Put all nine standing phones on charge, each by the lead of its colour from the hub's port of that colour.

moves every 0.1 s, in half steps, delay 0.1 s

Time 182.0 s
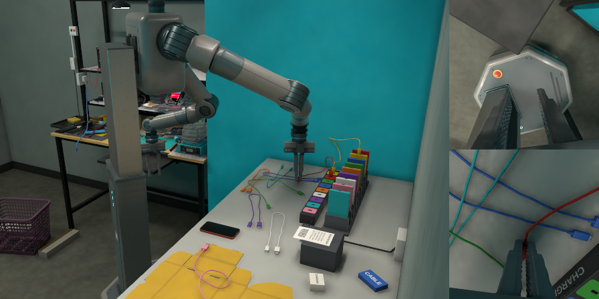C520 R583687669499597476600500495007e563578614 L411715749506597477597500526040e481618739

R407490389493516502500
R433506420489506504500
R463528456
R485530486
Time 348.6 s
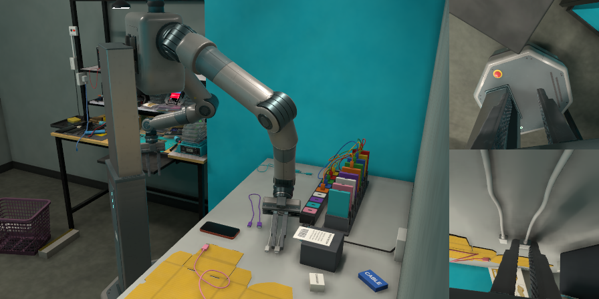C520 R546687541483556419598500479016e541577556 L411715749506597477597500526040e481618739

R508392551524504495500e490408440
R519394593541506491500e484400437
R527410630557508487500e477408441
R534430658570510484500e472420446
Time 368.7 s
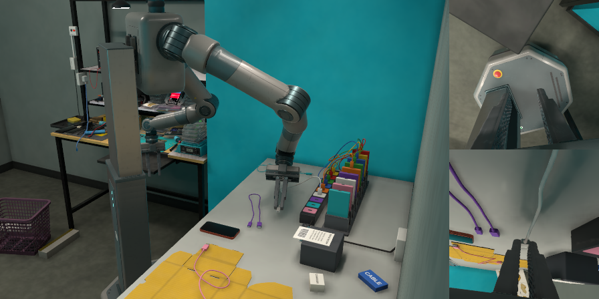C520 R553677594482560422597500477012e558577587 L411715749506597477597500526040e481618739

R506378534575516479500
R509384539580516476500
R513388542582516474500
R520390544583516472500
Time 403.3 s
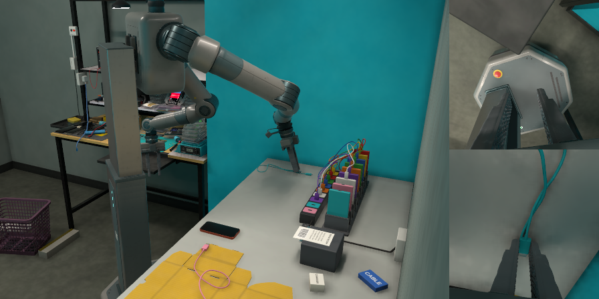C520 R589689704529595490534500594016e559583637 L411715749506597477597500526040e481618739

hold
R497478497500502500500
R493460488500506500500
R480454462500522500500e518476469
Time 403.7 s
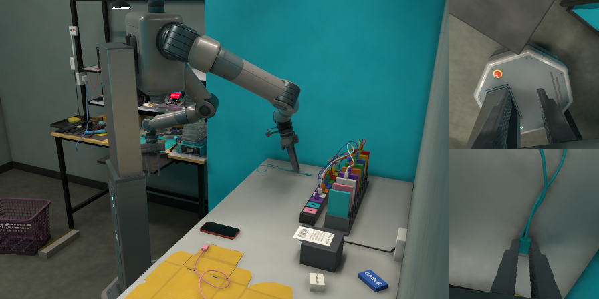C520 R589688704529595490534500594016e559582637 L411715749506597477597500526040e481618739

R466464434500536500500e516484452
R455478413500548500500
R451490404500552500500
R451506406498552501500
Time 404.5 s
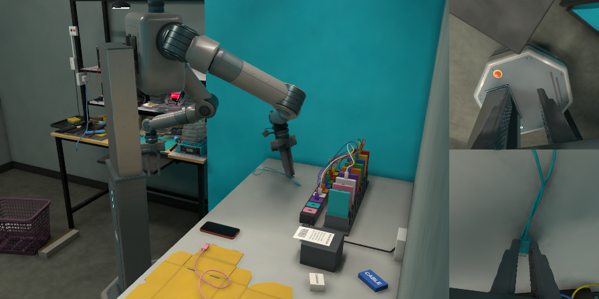C520 R577686680521595478572500570016e561583620 L411715749506597477597500526040e481618739

hold
hold
hold
hold
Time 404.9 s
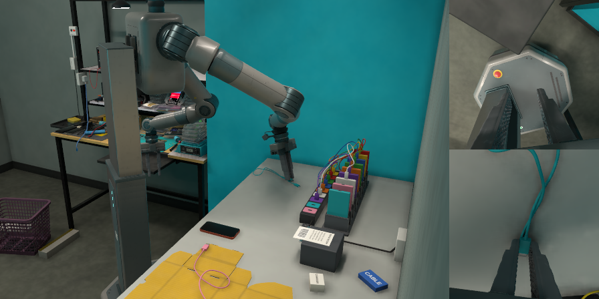C520 R577689680521595477573500569016e559585620 L411715749506597477597500526040e481618739

R498498500500500500510
R498498500500500500509
hold
hold
R499500498510500509500
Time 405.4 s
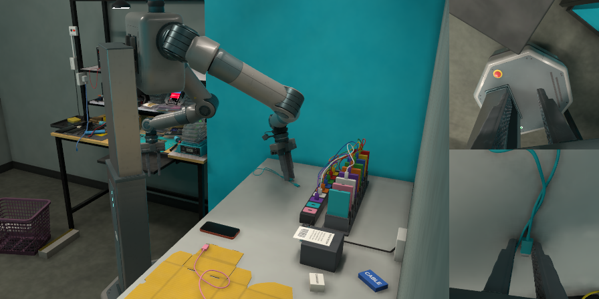C520 R577689680521595477573500569025e559585620 L411715749506597477597500526040e481618739

R499500496525500523500
R501498494532500528500
hold
R500496498512500509500
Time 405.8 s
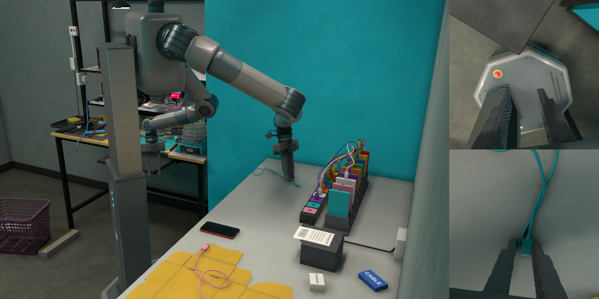C520 R577689679512598487573500569025e560584613 L411715749506597477597500526040e481618739

hold
hold
R498498501
hold
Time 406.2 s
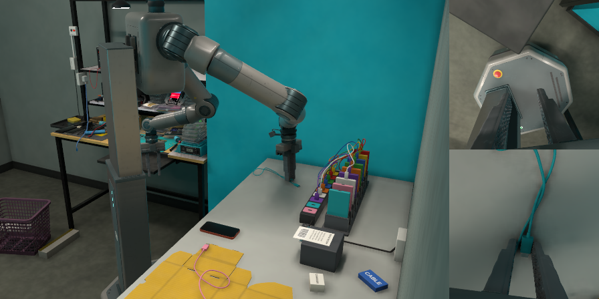C520 R577689679508599492573500569025e560584609 L411715749506597477597500526040e481618739

hold
R498498500500500500475
hold
hold
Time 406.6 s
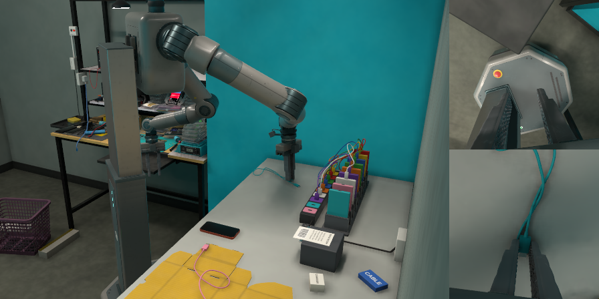C520 R577689679507599492573500569016e560584609 L411715749506597477597500526040e481618739

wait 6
R498498501
hold
hold
hold
R495474497500502500500
R488454491500508500500e512474484
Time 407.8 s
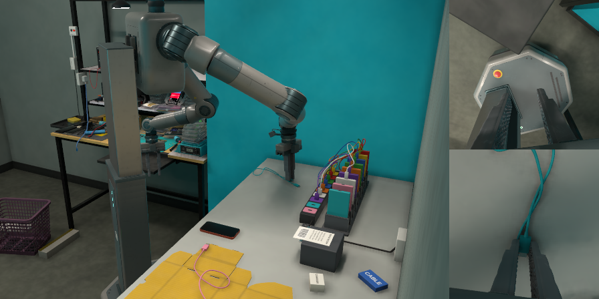C520 R577689679507599492573500569016e560584610 L411715749506597477597500526040e481618739

R467448476500530500500
R442464457500550500500
R425490443500564500500
R424512441500566502500
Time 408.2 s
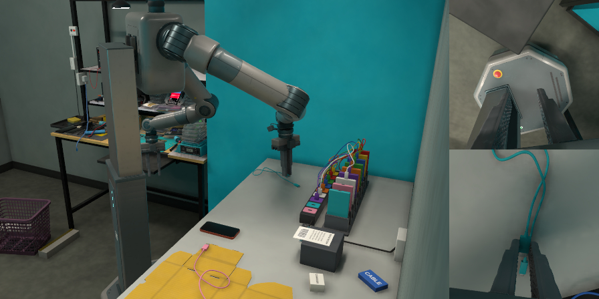C520 R571682675506599491584499554016e560581604 L411715749506597477597500526040e481618739

R444532458500548502500
R469544476
R487534495500510500500
R496518501
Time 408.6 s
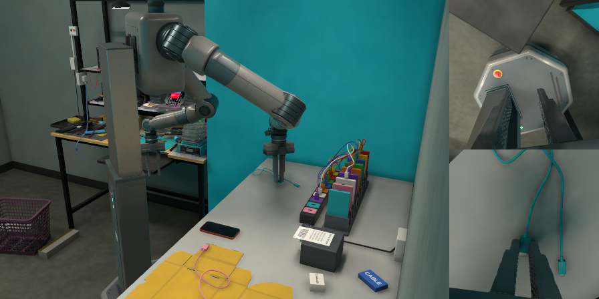C520 R562688668503599490595500531016e556586597 L411715749506597477597500526040e481618739

hold
R498500500
hold
hold
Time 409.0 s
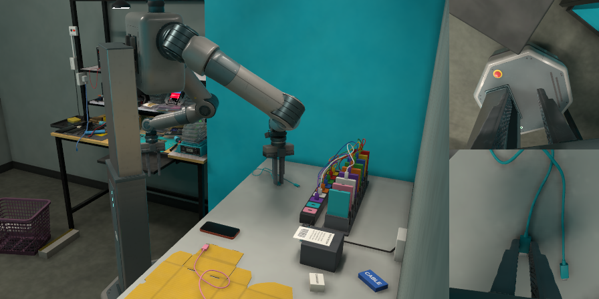C520 R562689668503599490595500530016e556587597 L411715749506597477597500526040e481618739

R498498500500500500510
R498498500500500500506
hold
hold
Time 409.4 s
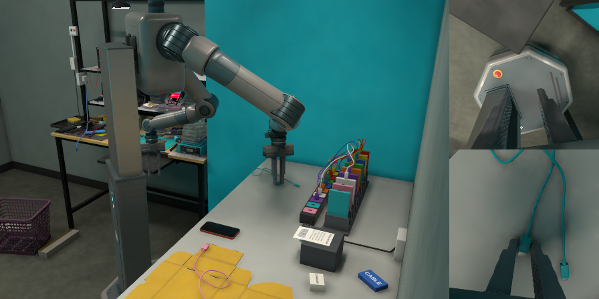C520 R562689668503599490595500530022e556587597 L411715749506597477597500526040e481618739

R497500503490500498500
R496500509475500492500
R495500511458500488500
R496498509446500483500
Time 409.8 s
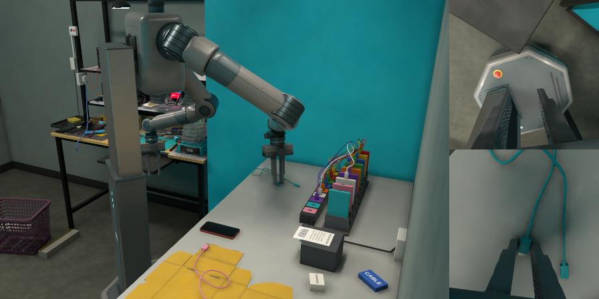C520 R562690669505598482595500530022e556588601 L411715749506597478597500526040e481618739

R497494505441500482500
R498490501437500479500
R499490498437500479500e469522655
R499492496437498479500
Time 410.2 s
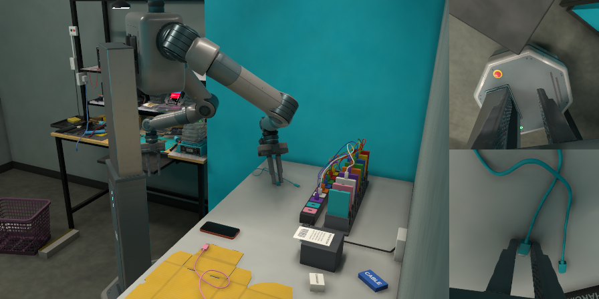C520 R562689669515586451596501529022e555592624 L411715749506597477597500526040e481618739

R501494496439498479500
R499496496445500483500
R499498498458500486500
hold
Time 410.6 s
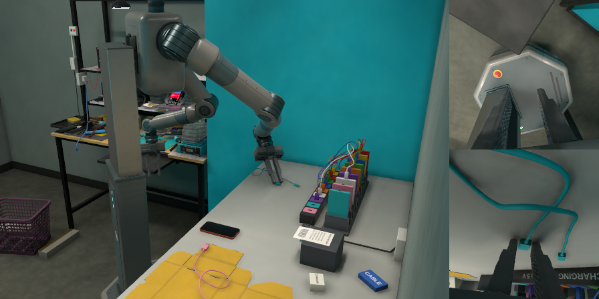C520 R562689669523562425596500529022e546597648 L411715749506597477597500526040e481618739

hold
hold
hold
hold
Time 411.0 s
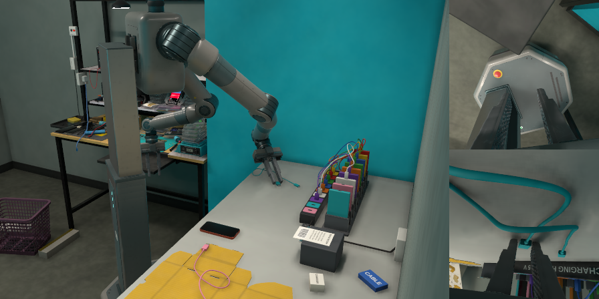C520 R562689669525556421596500530022e541599655 L411715749506597477597500526040e481618739

R499500496500500500478
hold
hold
hold
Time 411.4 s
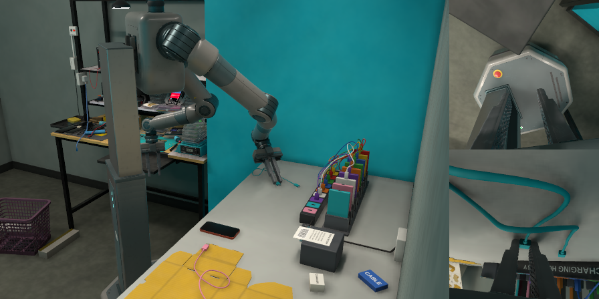C520 R562689669525555420595500530016e541599655 L411715749506597477597500526040e481618739

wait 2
R500476498e519478496
R499450496504500501500e544454490
R498414489512504503500e575424460
R493394476521510507500e589412419
R490396456538518511500e595410362
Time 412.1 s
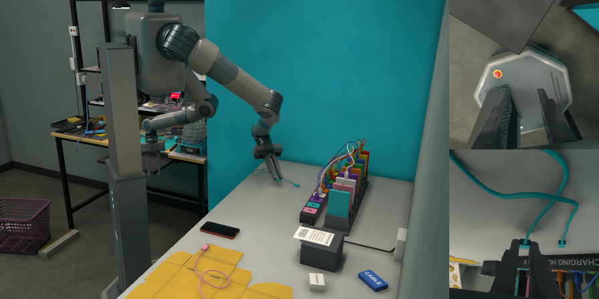C520 R562682669525557422595499530016e548593653 L411715749506597477597500526040e481618739

R487410441554524515500
R486428431567530514500
R485440424573532513500
R488452421576532510500
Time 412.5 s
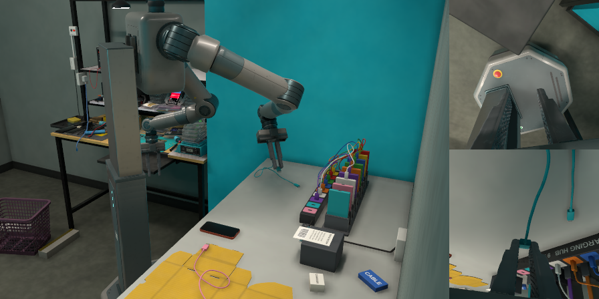C520 R561667661512578439598499519016e562579625 L411715749506597477597500526040e481618739

R492464414574532507500
R493474410571534503500
R494486406570536498500
R492496405569536494500
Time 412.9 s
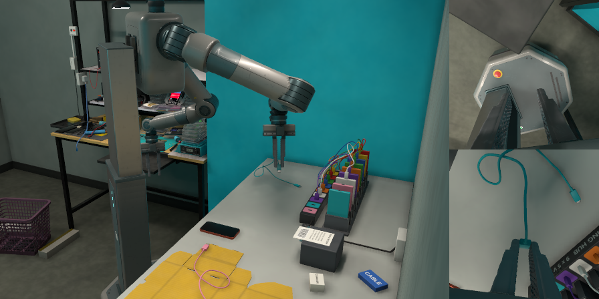C520 R559661646500597476600500500016e559570582 L411715749506597477597500526040e481618739

R492502405570538490500
R493502410571538486500
R499506411568540481500
R509510412565538477500
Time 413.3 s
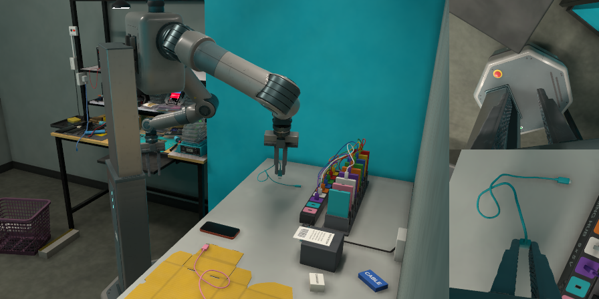C520 R558661631504599516597500478016e538560544 L411715749506597478597500526040e481618739

R523520413557534477500
R548538419543522484500
R569550428525514490500
R577544444
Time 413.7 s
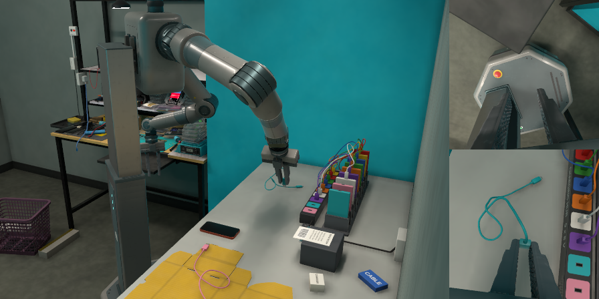C520 R562665616521586546591500459016e521550528 L411715749506597477597500526040e481618739

R571530460
R563516468500502498500e530500520
R558508471
R558504471
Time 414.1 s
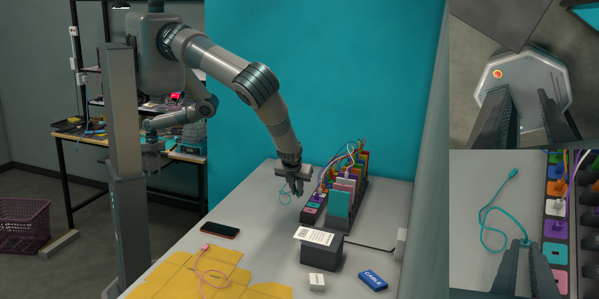C520 R574672608524583550590500456016e524551530 L412715749506597477597500526040e481618739

R554502472
R549500477
R535500484
hold
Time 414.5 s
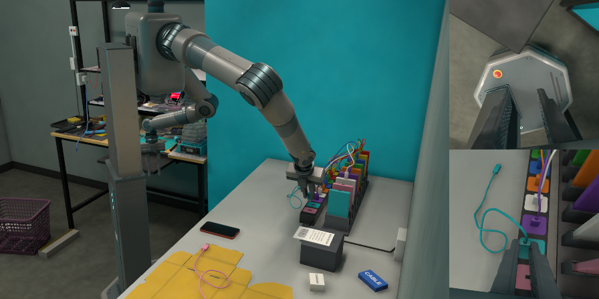C520 R584673603524583549590500456016e526552532 L411715749506597477597500526040e481618739

hold
hold
hold
hold
hold
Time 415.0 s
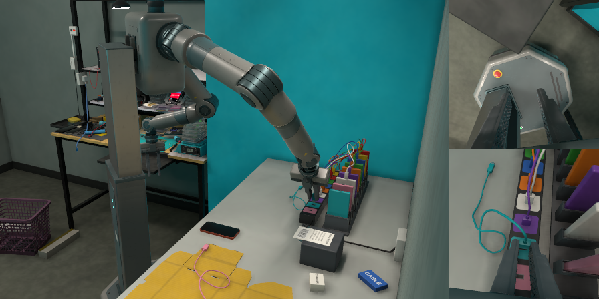C520 R587673602524583550590500456016e527553532 L411715749506597477597500526040e481618739

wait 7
R498500501
R497504503
R497510503
R498512501
R498514501
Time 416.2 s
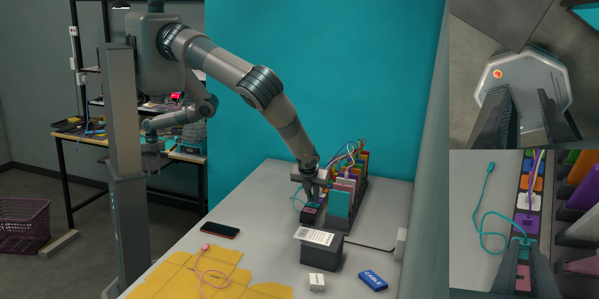C520 R587674602524583550590500456016e527553533 L411715749506597477597500526040e481618739

R498516501
R498520501
R498526501
R496530501
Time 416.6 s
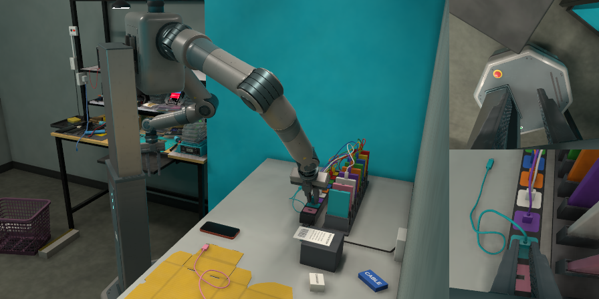C520 R587677602525583550590500456016e527556533 L411715749506597477597500526040e481618739

hold
R496520499
R494514499
hold
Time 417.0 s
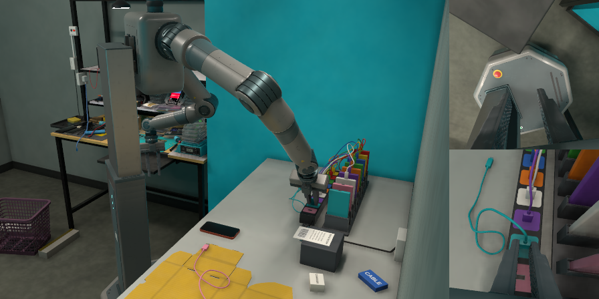C520 R587678602525583551590500456016e527558534 L411715749506597477597500526040e481618739

hold
R494502499
R494494499
R494492501
hold
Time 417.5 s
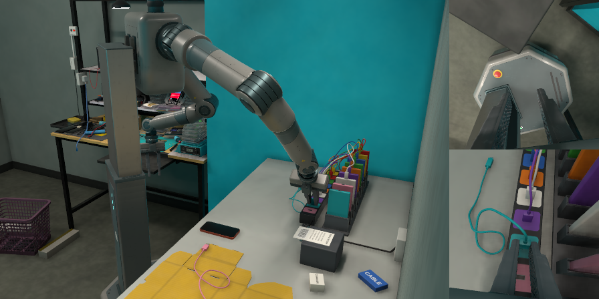C520 R587678602525583550590500455016e527557534 L411715749506597477597500526040e481618739

hold
hold
hold
hold
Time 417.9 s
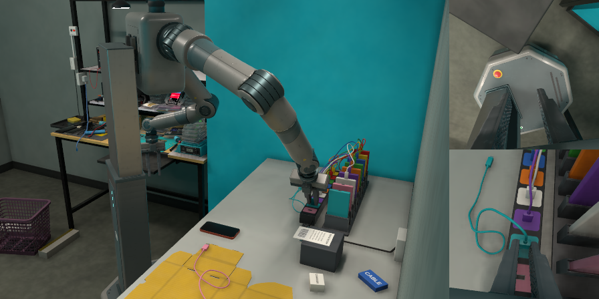C520 R587678602525583549590500456016e527556534 L411715749506597477597500526040e481618739

R496496501500500500500
hold
hold
R496496501
R498496501
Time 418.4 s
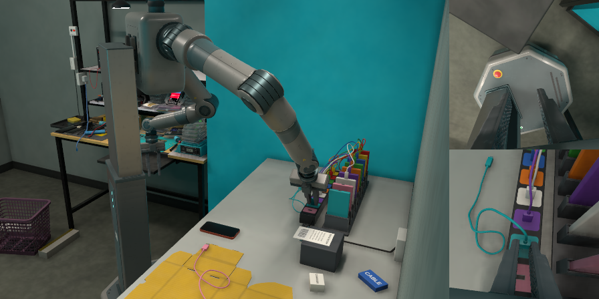C520 R587678602525583550589500455016e527557534 L411715749506597477597500526040e481618739

hold
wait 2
R498496501500500500510
R498496501500500500508
R494492499
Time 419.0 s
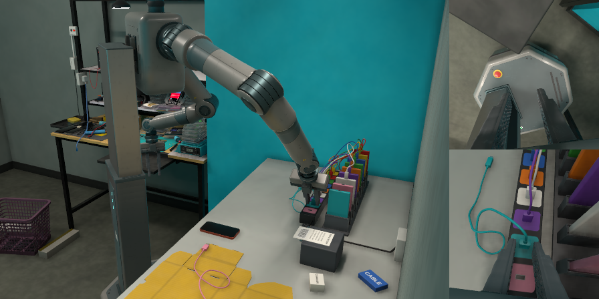C520 R587678602525583550590500455025e527557534 L411715749506597477597500526040e481618739

R489474487
R481448475500496500500
R470416462498488501500
R460396460493474502500
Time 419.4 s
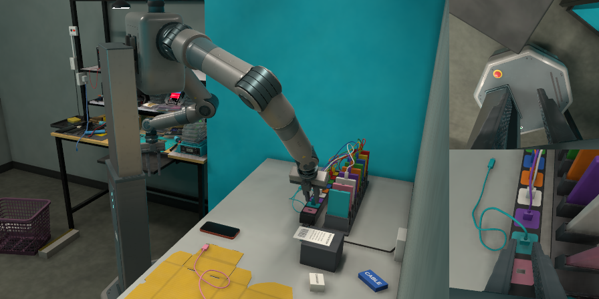C520 R585673599524583550590500456024e525554532 L411715749506597477597500526040e481618739

R453396474487452503500
R448408494483432504500
R451424509479418503500
R455436516477412503500
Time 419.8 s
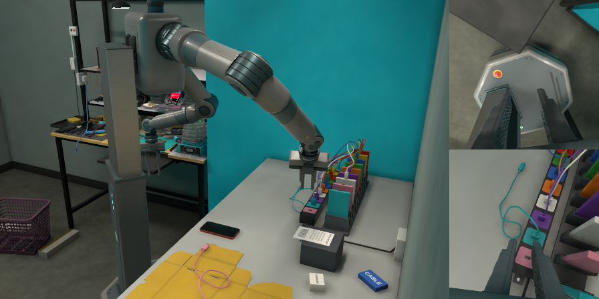C520 R578657595509587548599499483024e519543526 L411715749506597477597500526040e481618739

R458444519478410499500
R460450521476410496500
R462454522477412492500
R466456523478412491500
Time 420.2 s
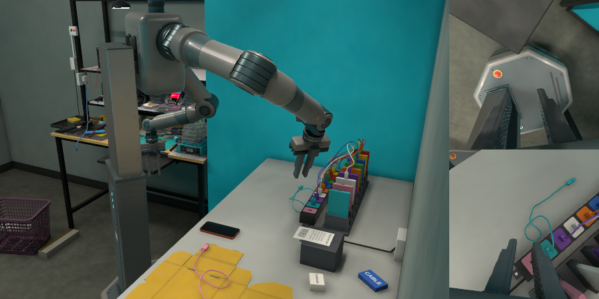C520 R571648598488593534594499535024e521542527 L411715749506597477597500526040e481618739

R470460524479412487500
R475464527481414483500e535506525
R477470527482414479500
R480476530483414475500
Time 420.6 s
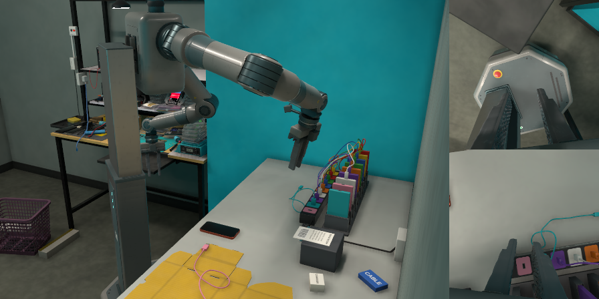C520 R566641602484598515564499577024e526544531 L411715749506597477597500526040e481618739

R482484533486416472500
R485490538489416471500
R488498540493418468500
R491508547496418464500
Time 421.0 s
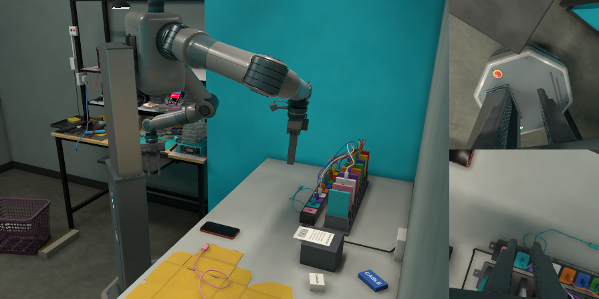C520 R564639607496600501519500598024e530545534 L411715749506597477597500526040e481618739

R496520552502420459500
R498530559508420457500
R501542564513422454500
R504550569519424453500
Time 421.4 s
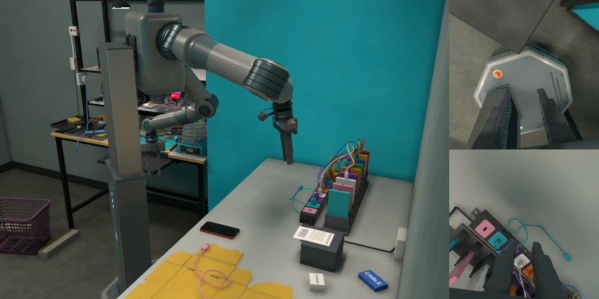C520 R564643616519598506472500596024e531548535 L411715749506597477597500526040e481618739

R509554576526426453500
R515554582533428455500
R530554591539432456500
R539552594545436457500
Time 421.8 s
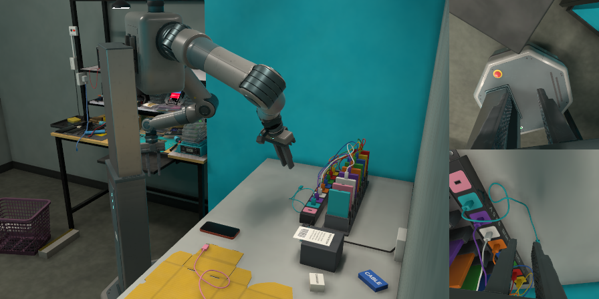C520 R566652629536587532434500575024e529553534 L411715749506597477597500526040e481618739

R547548587544448463500
R552544576540460470500
R554542568537470476500e493588529
R547560554531478483500e478610532
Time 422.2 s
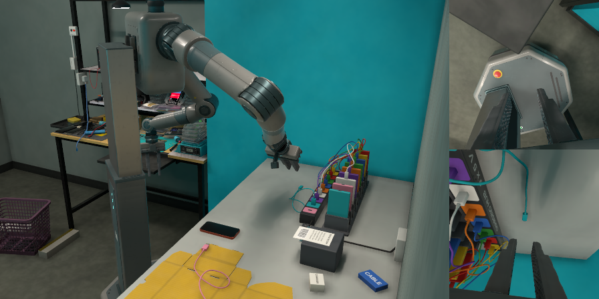C520 R575660644539568563415500552024e528562536 L411715749506597477597500526040e481618739

R532586538523484489500
R518596519514492495500
R507586504
R502558499
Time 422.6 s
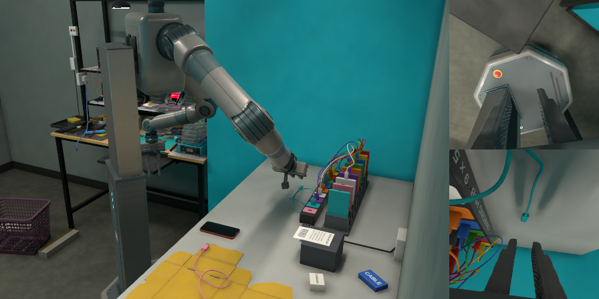C520 R580674651536556574410500544024e523582542 L411715749506597477597500526040e481618739

R498530500
hold
hold
hold
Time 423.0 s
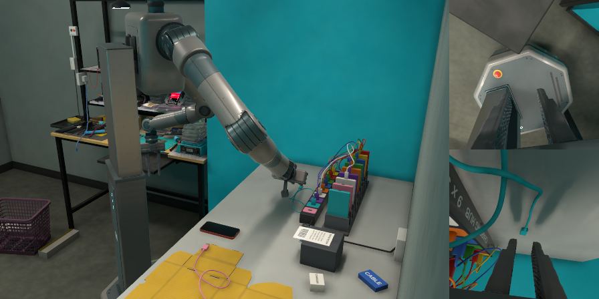C520 R580680650536556574410500544024e519590544 L411715749506597477597500526040e481618739

hold
hold
hold
R500496500
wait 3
R508506518500504498500
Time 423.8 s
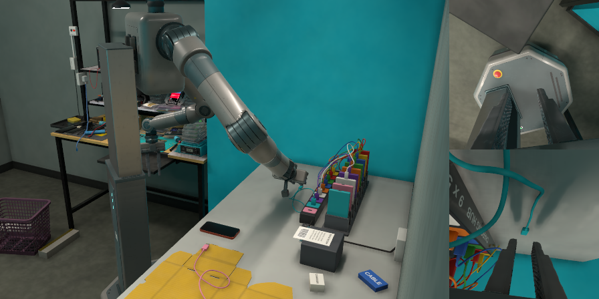C520 R581679650537556574410500544024e519590544 L411715749506597477597500526040e481618739

R516514537500508498500
R524526555500512500500
R527534560500514500500
R520538546
